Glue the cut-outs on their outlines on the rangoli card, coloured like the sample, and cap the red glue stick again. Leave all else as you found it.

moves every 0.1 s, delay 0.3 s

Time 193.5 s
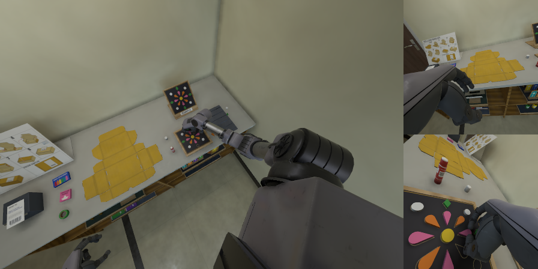C564 R477717360499600500400499509005t515530609i522555610m505545562r488543556l472540551e556646304 L405662210523594526577500436050t515486624i523421625m505421625r489459566l473462559e475641135 E440565

Rt501504499i500496498
R501502500t500499500i500499500
R501501500i500501500
Rt500499500
R501499499t500499500i500502500
R502496499t500498500i500502500
R506489499500503500500t500495500i501507500m500499503r500499502l500499502
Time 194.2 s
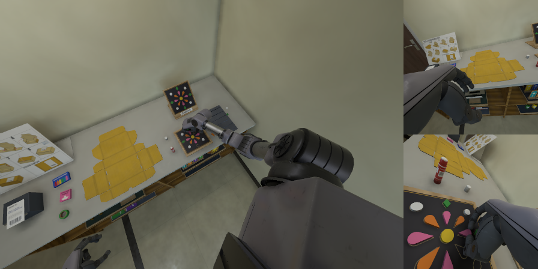C564 R477717360500600500400499509006t515529609i522555609m505545562r488543556l472540551e556646304 L404662210523594526577500436050t515486624i523421625m505421625r489459566l473462559e475641135 E440565

R514485499500506500500t500493500i501511500m500499506r500498506l501498505
R531488497500514499500t500491500i501513500r500497507l501497506
R548492495500521500500t500490501i501512501m500500506r500498506l500498505
R558497493500525500500t500490504i501511501m500500505r500499505l500500504
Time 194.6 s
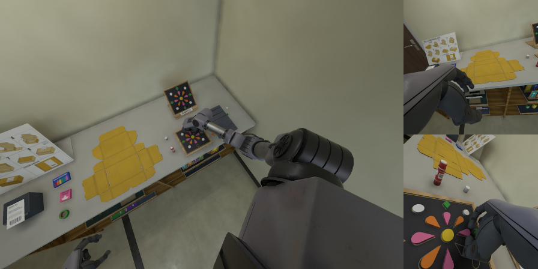C564 R480713359500600500401500513014t515525608i522562609m505544565r488542558l473539553e561646303 L404662210523594526577500436050t515486624i523421625m505421625r489459566l473462559e475641135 E440565

R560499494500527500500t500492505i501509502m500499505r500500503
R558501494500526501500t500497503
R553504494500524501500t500500499l500500501
R540506496500518500500t500502497m500500501
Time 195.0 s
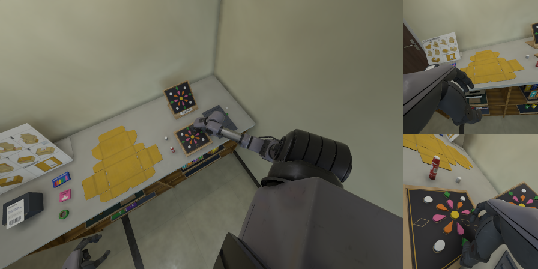C564 R502711357501600500411500546032t515513612i524577611m505544572r489540565l473538559e585643298 L405662210523594526577499436050t515486624i523421625m505421625r489459566l473462559e475641135 E440565

R525506497500512500500
R511504499
R504502500
hold
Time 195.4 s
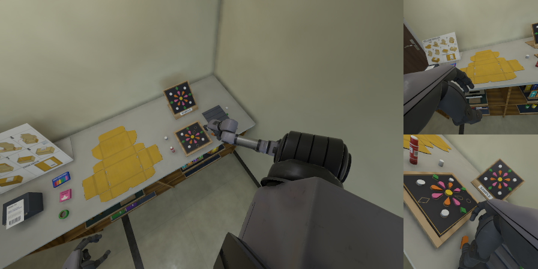C564 R519713355500600500426500568033t515514610i524579611m505543574r489540566l473538560e599637293 L404662210523594526577499436050t515486624i523421625m505421625r489459566l473462559e475641135 E440565

hold
hold
R501507500500501499500t500502498i500498498
R501513501500502499500t500505498i499495498
R500514500500502500500t500508499i499492499
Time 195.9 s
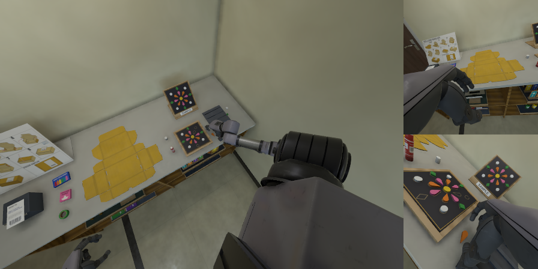C564 R521713355500600500427500568032t515514610i524579611m505543574r489540566l473538560e600637293 L404662210523594526577500436050t515486624i523421625m505421625r489459566l473462559e475641135 E440565

R500512500t500510500i499490500
R501509500t500511500i499489500
R500506500t500509500i499489500
Rt500506500i499495500
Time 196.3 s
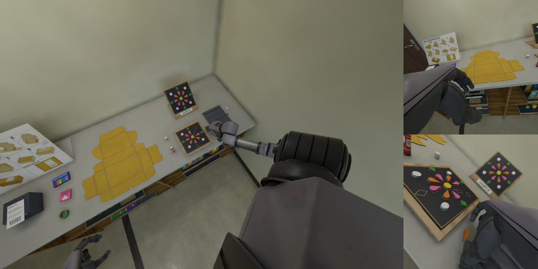C564 R521718355500600500429500570023t515520609i523573610m505543574r489540566l473538560e597639291 L404662210523594526577500436050t515486624i523421625m505421625r489459566l473462559e475641135 E440565

R501502500t500504500i500500499
Rt501500501i500498499
Rt501493500i500495498m500500499l500500499
Rt500495500i499492497m500500497r500500497l500500497
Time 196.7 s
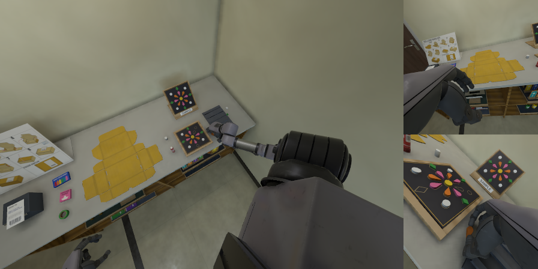C564 R520719356500600500429500570008t515530608i522564611m505543574r489540566l473538560e596640290 L404662210523594526577500436050t515486624i523421625m505421625r489459566l473462559e475641135 E440565

Rt500501499i499490496
Rm500500497r500500497
Ri500497499m500500497r500500497l500500498
Rt500504500m500500497r500500497l500500498
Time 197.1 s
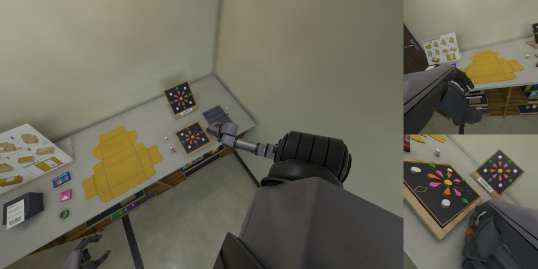C564 R521720356500600500429500570009t516527607i522559608m505543572r489540564l473538558e596640290 L404662210523594526577500436050t515486624i523421625m505421625r489459566l473462559e475641135 E440565

Rt500502501i501507503m500500504r500500504l500500503
Rt499502502
Rt499500503
R500500500t499500503i500503502
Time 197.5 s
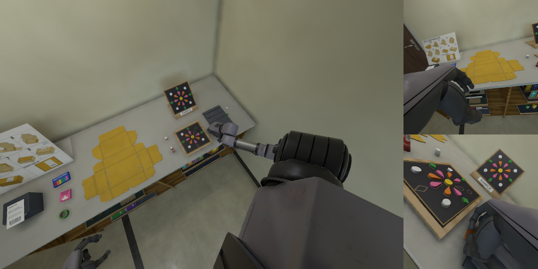C564 R521720356500600500429500570001t516533606i522554606m505543569r489540560l473538555e596640290 L404662210523594526577500436050t515486624i523421625m505421625r489459566l473462559e475641135 E440565

Rt499499503
hold
Rt499498502
Rt499498502
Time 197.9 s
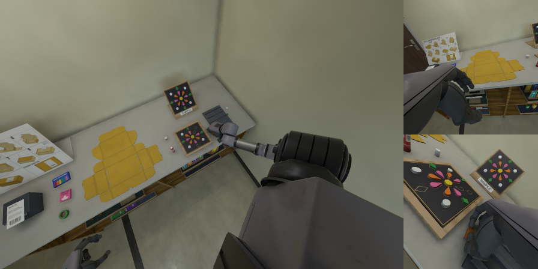C564 R521719356500600500429500570003t516534608i522560609m505543574r489540566l473538559e596640290 L404662210523594526577500436050t515486624i523421625m505421625r489459566l473462559e475641135 E440565

hold
Rt499493502i500503500
Rt499488503i501507500
Rt499483503i501510500
R501502499t500480501i501511500
Rt500481500i501508500
Rt500487498
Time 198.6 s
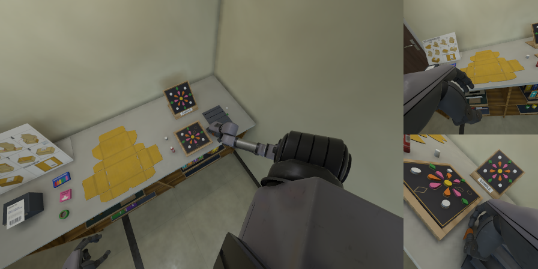C564 R521719356500600500429500570011t515529609i523565610m505543574r489540566l473538559e596640291 L404662210523594526577500436050t515486624i523421625m505421625r489459566l473462559e475641135 E440565

Rt500500499i500502500
Rt500506499
Rt500506499
R500499500
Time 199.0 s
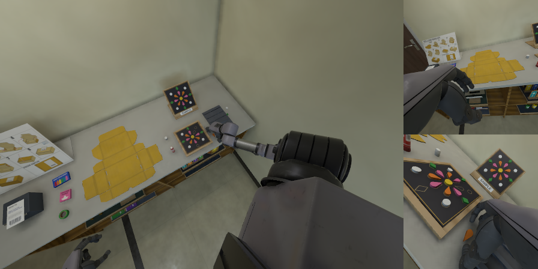C564 R521720355500600500429500570034t515510610i523575610m505543574r489540566l473538559e596640290 L405662210523594526577499436050t515486624i523421625m505421625r489459566l473462559e475641135 E440565

R500497500t500502500
R500494500
R500491500
R500490500
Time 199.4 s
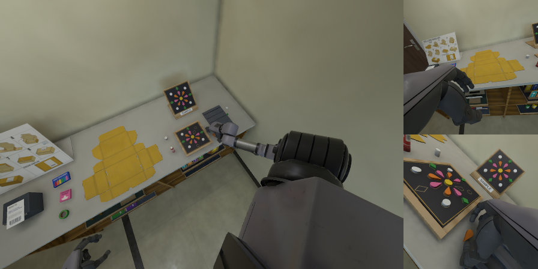C564 R521719355500600500429500570028t515516608i523575610m505543574r489540566l473538559e596640291 L404662210523594526577500436050t515486624i523421625m505421625r489459566l473462559e475641135 E440565

R500490500
R500491500
R500494500
hold
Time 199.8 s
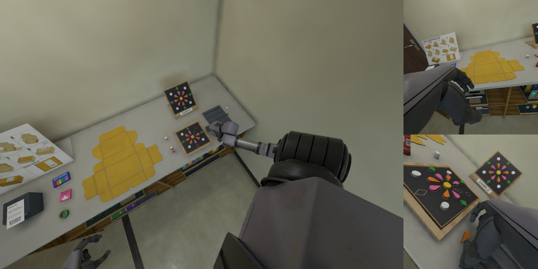C564 R521716355500600500429500570028t515517609i523575610m505543574r489540566l473538559e598638292 L404662210523594526577500436050t515486624i523421625m505421625r489459566l473462559e475641135 E440565

hold
hold
hold
R502500499500505500500t500499500i500502500
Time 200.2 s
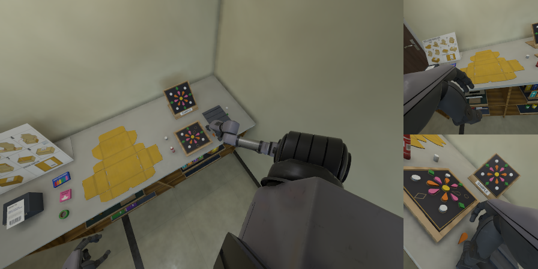C564 R521714355500600500429500570028t515517609i523575610m505543574r489540566l473538559e599637292 L404662210523594526577500436050t515486624i523421625m505421625r489459566l473462559e475641135 E440565

R503499498500509500500t500497501i500503501
R503500497500510500500
R502500497500509500500t500498501
R502500498500506500500
hold
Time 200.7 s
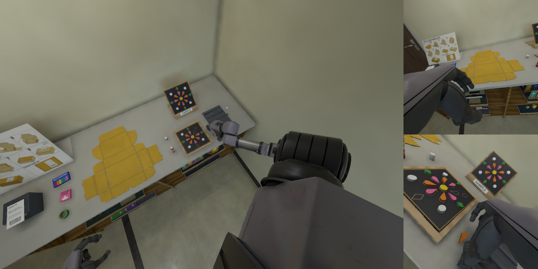C564 R522713355500600500435500576030t515515609i524577610m505543574r489540566l473538559e599638290 L405662210523594526577499436050t515486624i523421625m505421625r489459566l473462559e475641135 E440565

hold
hold
hold
R500506500t501504499i500497499
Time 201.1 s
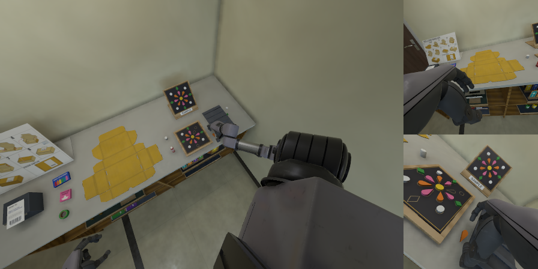C564 R522713354500600500440500580032t515514610i524578611m505543574r489540566l473538559e599639289 L405662210523594526577500436050t515486624i523421625m505421625r489459566l473462559e475641135 E440565

R500512500t500507499i499493499
R499514500t500510499i499490499
R499512500t500510499i499489499
R500508500t500510500i499489500
R501505500t500507500i499495500
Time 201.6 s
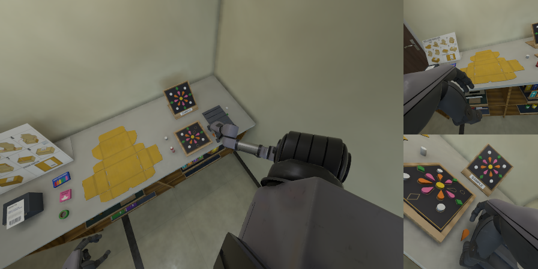C564 R522717354500600500440500580025t516519609i523574610m505543574r489540566l473538559e597640287 L404662210523594526577500436050t515486624i523421625m505421625r489459566l473462559e475641135 E440565

Rt500505500i500495500
Rt500504500i500500499
R501502500t500493500i500497498
Rt500494500i500495498m500500497r500500498l500500498
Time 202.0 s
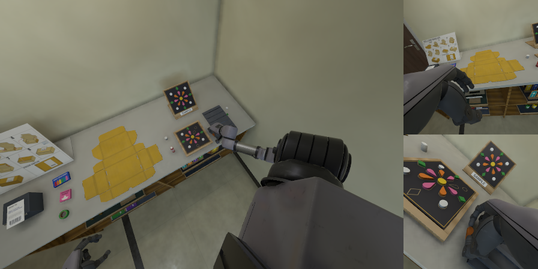C564 R522719354500600500440500580009t516530608i522563610m505543574r489540566l473538559e596641287 L404662210523594526577500436050t515486624i523421625m505421625r489459566l473462559e475641135 E440565

Rt500499499i499491497r500500497
Rm500500497l500500497
Rt500504500m500500497r500500497
Rt500504500i500499500m500500497r500500497l500500498
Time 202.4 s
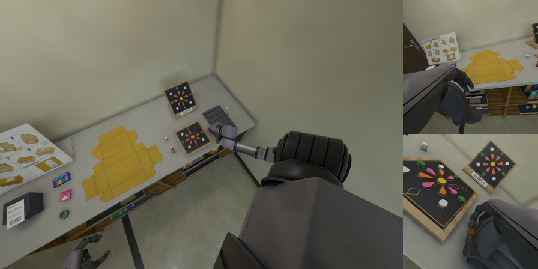C564 R522720355500600500440500580009t516527607i522559608m505544573r489540565l473538558e595641287 L404662210523594526577500436050t515486624i523421625m505421625r489459566l473462559e475641135 E440565

Rt500502502i501506503m500500504r500500503l500500503
hold
Rt499500503
Ri500503502l500500501
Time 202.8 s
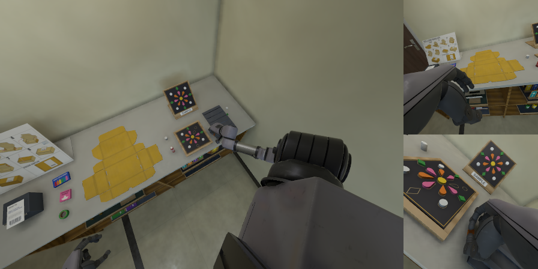C564 R522720354500600500440500580001t516533606i522554607m505544569r489540561l473538556e595641287 L404662210523594526577500436050t515486624i523421625m505421625r489459566l473462559e475641135 E440565

R500500500r500500501
Ri500502501
Rt499499502
hold
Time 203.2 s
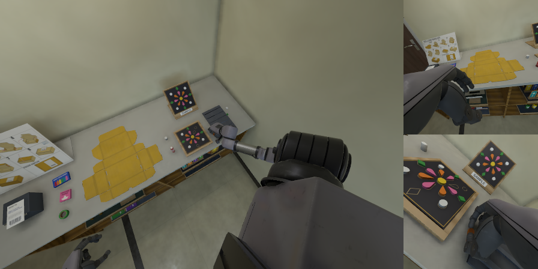C564 R522719354500600500440500580003t516534608i522559609m505544574r489540566l473538559e596641287 L404662210523594526577500436050t515486624i523421625m505421625r489459566l473462559e475641135 E440565

Rt499498502
Rt500496501i500502500
Rt500491502i501505500
Rt500486501i501508500
Rt500482502i501510500
Rt500480500i501510499
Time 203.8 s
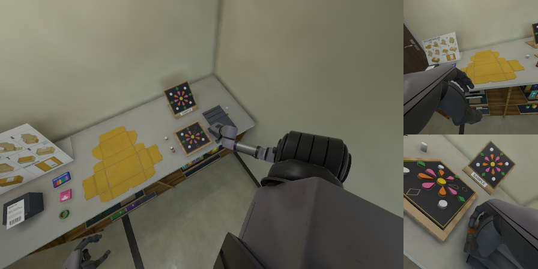C564 R522719355500600500440500580006t516532609i522563610m505544574r489540566l473538559e596641287 L404662210523594526577500436050t515486624i523421625m505421625r489459566l473462559e475641135 E440565

Rt500485499
Rt500494498i500503500
Rt500504499
Rt500506499
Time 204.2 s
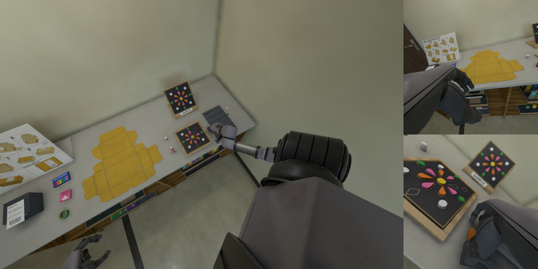C564 R523720354500600500440500580033t516512609i523574609m505544574r489540566l473538559e596641287 L405662210523594526577500436050t515486624i523421625m505421625r489459566l473462559e475641135 E440565

R500499500
R500498500
R500495500t500501500
R500493500
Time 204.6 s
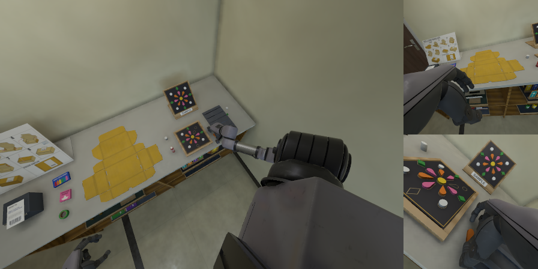C564 R522719354500600500440500580029t516516608i523575610m505544574r489540566l473538559e596641287 L404662210523594526577500436050t515486624i523421625m505421625r489459566l473462559e475641135 E440565

R500490500
R500490500
R500491500
R500494500
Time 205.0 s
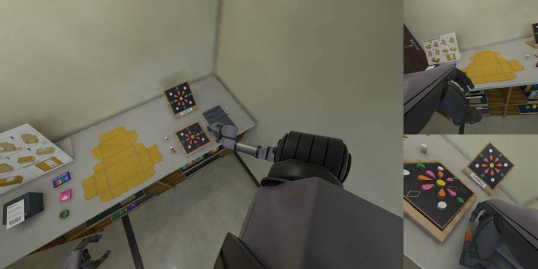C564 R522717354500600500440500580028t516517608i523575610m505544574r489540566l473538559e597640288 L404662210523594526577500436050t515486624i523421625m505421625r489459566l473462559e475641135 E440565

hold
R500499500
hold
hold
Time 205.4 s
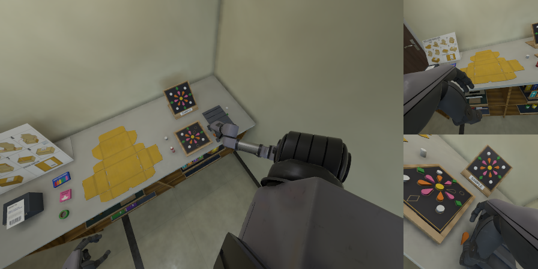C564 R522714354500600500440500580028t516517608i523575610m505544574r489540566l473538559e599639289 L404662210523594526577500436050t515486624i523421625m505421625r489459566l473462559e475641135 E440565

hold
R502500499500502500500t499499500i500502500
R504499499500504500500t499497502i500504502
R504499499
Rt500498502
hold
